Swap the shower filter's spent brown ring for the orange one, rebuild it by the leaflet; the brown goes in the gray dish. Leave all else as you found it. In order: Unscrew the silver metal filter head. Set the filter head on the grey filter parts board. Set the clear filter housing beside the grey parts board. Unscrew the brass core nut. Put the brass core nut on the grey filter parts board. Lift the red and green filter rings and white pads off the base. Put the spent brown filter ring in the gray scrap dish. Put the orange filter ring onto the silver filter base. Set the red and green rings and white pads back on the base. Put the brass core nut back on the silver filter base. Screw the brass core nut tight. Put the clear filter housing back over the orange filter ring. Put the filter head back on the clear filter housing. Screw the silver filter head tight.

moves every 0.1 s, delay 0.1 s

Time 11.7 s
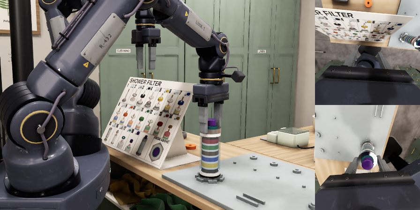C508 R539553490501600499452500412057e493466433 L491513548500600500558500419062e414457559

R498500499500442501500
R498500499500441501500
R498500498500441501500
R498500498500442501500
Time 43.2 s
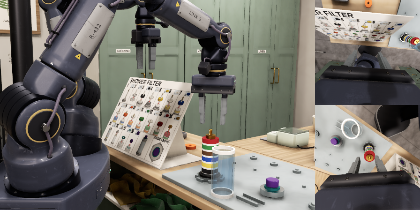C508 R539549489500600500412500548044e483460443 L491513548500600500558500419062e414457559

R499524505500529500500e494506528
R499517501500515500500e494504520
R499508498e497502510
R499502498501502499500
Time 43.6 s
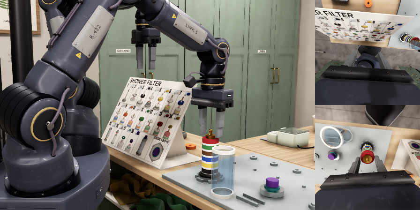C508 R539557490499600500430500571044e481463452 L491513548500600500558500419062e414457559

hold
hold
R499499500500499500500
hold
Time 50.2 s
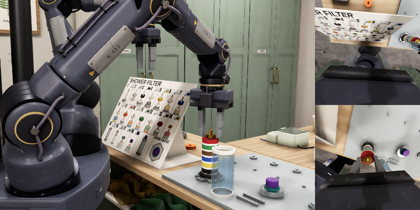C508 R539557490500600500575500434038e496468431 L491513548500600500558500419062e414457559

R499499499500559500500
R499499499500560500500
R499500499500560500500
R499499499500559500500
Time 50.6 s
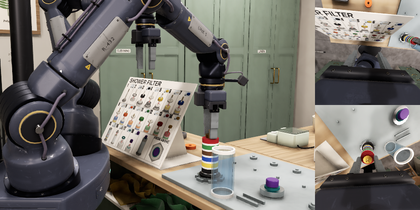C508 R539557490500600500498500400038e491465437 L491513548500600500558500419062e414457559

R499499499500561500500
R499499499500561500500e491496511
R499499499500560500500
R499500499500559500500
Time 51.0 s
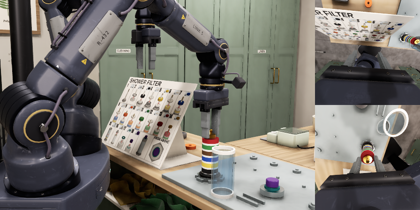C508 R539557490500600500421500439038e487463443 L491513548500600500558500419062e414457559

R499499499500560500500
R499499499500560500500
R499499499500560500500
R499500499500559500500
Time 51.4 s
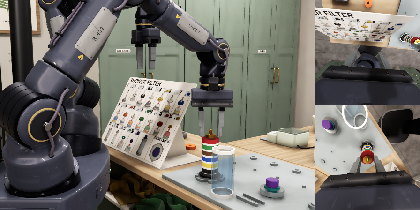C508 R539557490500600500402500522038e482462450 L491513548500600500558500419062e414457559

R499500499500556500500e483501526
R499499499500535500500
R499499499500513499500
hold
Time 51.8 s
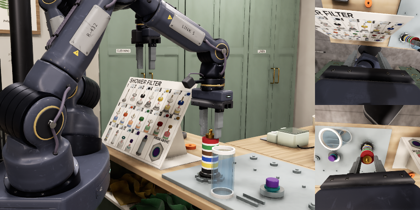C508 R539557491500600500435500576038e477463457 L491513548500600500558500419062e414457559

hold
R499499499500500500461
hold
hold
hold
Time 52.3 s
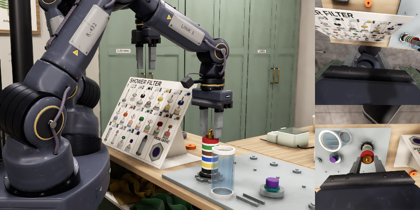C508 R539557490500600500436500577038e477463457 L491513548500600500558500419062e414457559

hold
hold
R498499499500495500500e498501504
R498499499500475500500e498501503
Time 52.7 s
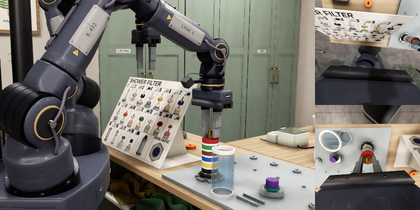C508 R539557490500600500435500576026e477463457 L491513548500600500558500419062e414457559

R498499499500454500500
R498499499500443500500
R499499499500441500500
R499499499500440500500
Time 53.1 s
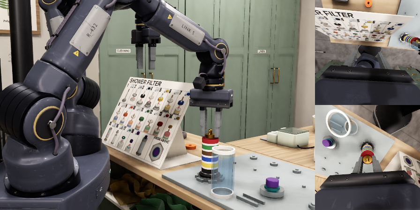C508 R539557490500600500402500519026e480462453 L491513548500600500558500419062e414457559

R499499499500440500500
R499499499501440500500
R499499499501441500500
R499499499501441500500
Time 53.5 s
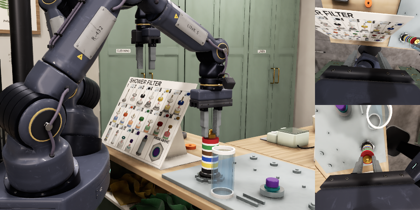C508 R539557490500600500423500436026e485463446 L491513548500600500558500419062e414457559

R499499499500441500500
R499499499500440500500
R499499499501441500500
R499499499501441500500
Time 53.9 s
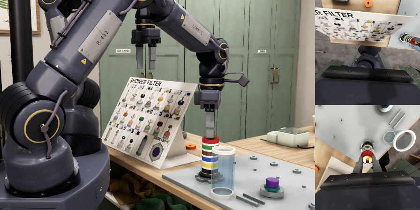C508 R539557490500600499500499400026e490464439 L491513548500600500558500419062e414457559

R499499500501440500500
R499499500501441500500
R499499500501440500500
R499499500501440500500
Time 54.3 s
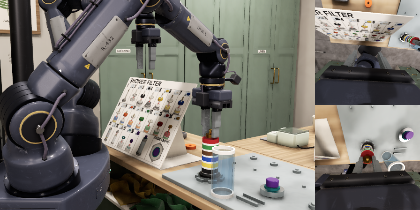C508 R539557490500600500577500436026e494467434 L491513548500600500558500419062e414457559

R499499500501441500500
R498499500501441500500
R498500500500440500500
R498500499500441500500
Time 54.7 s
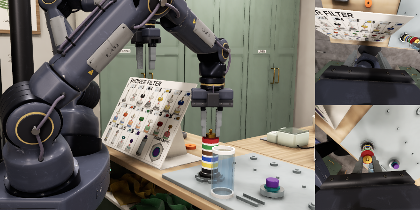C508 R539557490500600500598500519026e498470429 L491513548500600500558500419062e414457559

R499500499501441500500
R499500499501441500500
R498500500500439500500
R498500500500441500500
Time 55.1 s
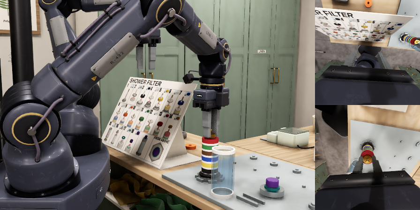C508 R539557490500600500548500588026e503475425 L491513548500600500558500419062e414457559

R498500500501441500500
R498500499501441500500e512516488
R498500499501440500500
R499500499501440501500e513518490
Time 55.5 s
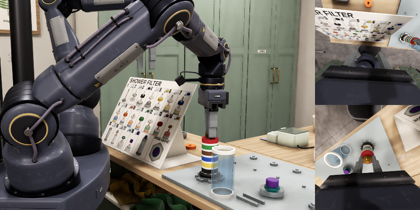C508 R539557490501600499464501593026e507480421 L491513548500600500558500419062e414458559

R499500500500444501514
R498500500501465500512
R498500499501487500500
hold
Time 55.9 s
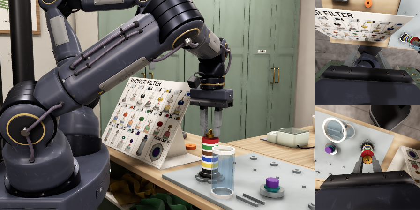C508 R539557490501600500415501553027e510484418 L491513548500600500558500419062e413457559

hold
hold
R499499499500504500500
R499499499500524500500
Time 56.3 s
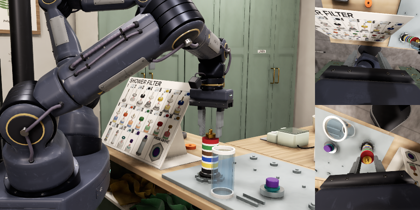C508 R539557490500600500415500553038e510484419 L491513548500600500558500419062e414457559

R499499500500545500500
R499499499500555500500
R499499499500557500500e493490506
R499499499500558500500
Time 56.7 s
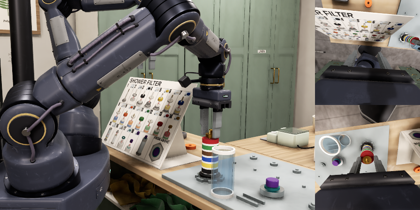C508 R539557490500600500464500593038e507479421 L491513548500600500558500419062e414457559

R499499499500557500500
R499499499500557500500
R499499499500557500500
R499499499500558500500
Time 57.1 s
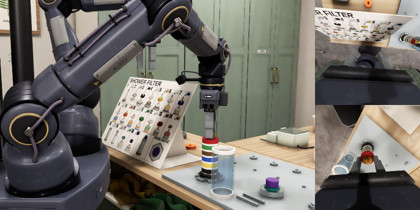C508 R539557490500600500547500588038e503474424 L491513548500600500558500419062e414457559

R499499499500557500500
R499499499500557500500
R499499499500557500500
R499499499500558501500e493494509
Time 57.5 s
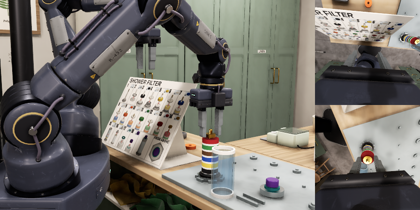C508 R539557490500600500597500523038e498470429 L491513548500600500558500419062e414457559

R499499500500557501500
R499500499500558500500
R499499499500557500500
R499499499500557500500
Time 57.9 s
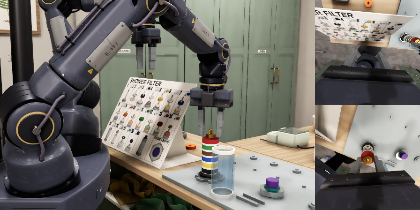C508 R539557490500600500582500443038e494467433 L491513548500600500558500419062e414457559

R499499499500557500500
R499499499500557500500
R499499499500558500500
R499499499500558500500
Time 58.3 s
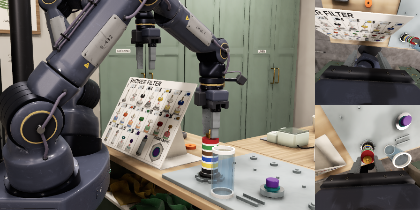C508 R539557490500600500512500401038e490464439 L491513548500600500558500419062e414457559

R499499499500559500500
R499499499500558500500
R499499500500557500500
R499499499500557500500
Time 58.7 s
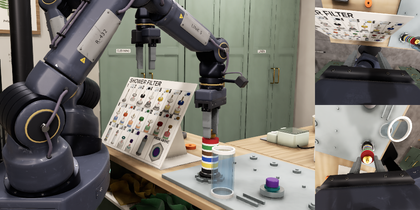C508 R539557490500600500433500426038e485463445 L491513548500600500558500419062e414457559

R499500499500558500500
R499500499500557500500e491499513
R499500499500558500500
R499499499500557500500
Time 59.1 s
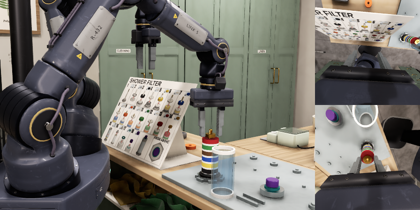C508 R539557490500600500400500501038e481462451 L491513548500600500558500419062e414457559

R499499499500554500500
R498499499500533500500
hold
hold
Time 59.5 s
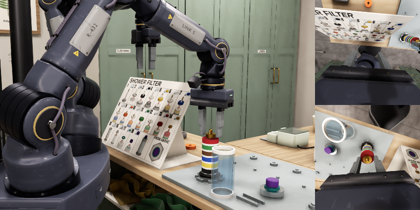C508 R539557490500600500419500559038e478463456 L491513548500600500558500419062e414457559

R499499499500500499500
R499499499
R499499499500500500500
hold
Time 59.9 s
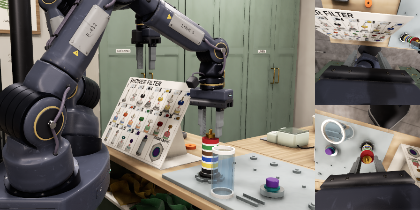C508 R539557490500600500420500559038e478462456 L491513548500600500558500419062e414457559

hold
R499499499500500500462
hold
hold
hold
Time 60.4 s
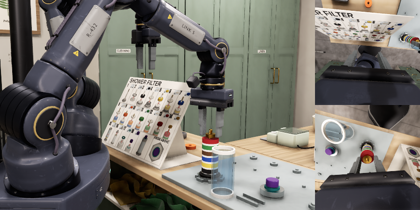C508 R539557490500600500420500559038e478463456 L491513548500600500558500419062e414457559

hold
hold
R498499499500496500500
R498499499500477500500
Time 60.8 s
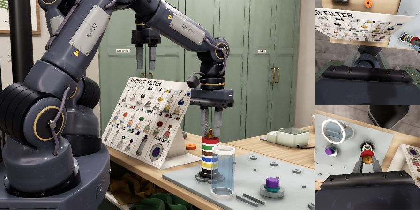C508 R539557490500600500418500558026e478463456 L491513548500600500558500419062e414457559

R498499499500456500500
R499499498501445500500
R499499498501444500500
R499499499500443500500
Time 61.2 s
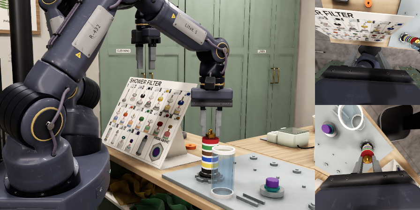C508 R539557490500600500401500489026e482462449 L491513548500600500558500419062e414457559

R499499499500443499500
R499499499501444500500
R499499499501443500500
R499499499500443499500
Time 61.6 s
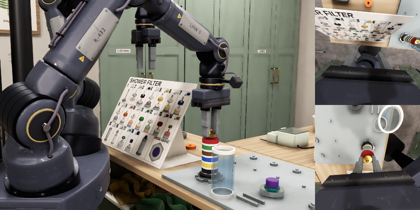C508 R539557490499600500443500418026e487463443 L491513548500600500558500419062e414457559

R500499499500444499500
R500499499501443500500
R499499499501443500500
R499500500501444499500
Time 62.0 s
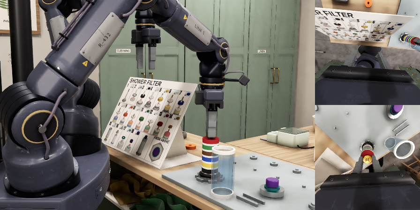C508 R539556490500600500523500403026e491465437 L491513548500600500558500419062e414457559

R499500500501444500500
R499500500501443500500
R499500500501444500500e512509486
R499500500501443500500
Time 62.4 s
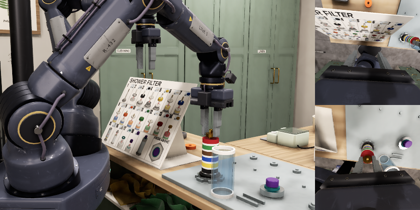C508 R539556490500600500587500451026e495468432 L491513548500600500558500419062e414457559

R498500500500443500500
R498500500500444500500
R498500500501443500500
R498500500501443500500
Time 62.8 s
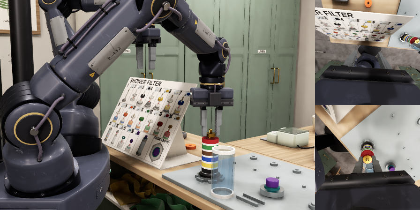C508 R539556490500600500595500532026e499471427 L491513548500600500558500419062e414458559

R498500500501442500500
R498500500500443500500
R498500500500442500500
R498500500500442500500
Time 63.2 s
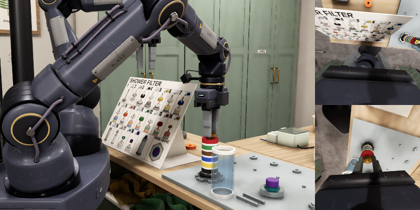C508 R539556490500600500539500592026e503475424 L491513548500600500558500419062e414458559

R498500499500443500500e512514490
R498500499501444501500
R499500499501444501500
R499500499500443500500
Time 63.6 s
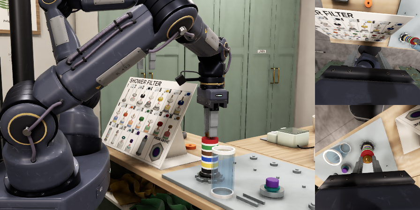C508 R539556490500600500457500590026e508481420 L491513548500600500558500419062e413457559

R498500500500448500500
R498500499500467500500
R499500499500487500500
hold
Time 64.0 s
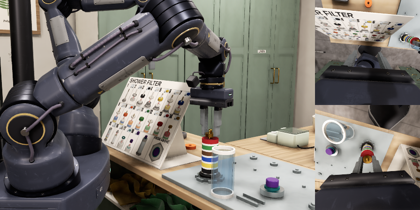C508 R539556490500600500419500558026e510484419 L491513548500600500558500419062e413457559

hold
R498496499
R498492499
R499485499501506500500
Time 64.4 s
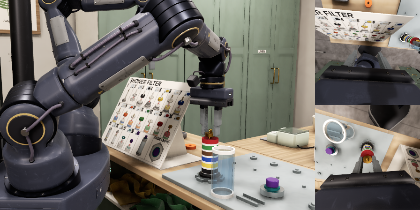C508 R539555490500600500419500558026e509483419 L491513548500600500558500419062e413457559

R499481499500513500500
R498479499500522500500
R499480499500526500500
R499486499500519500500
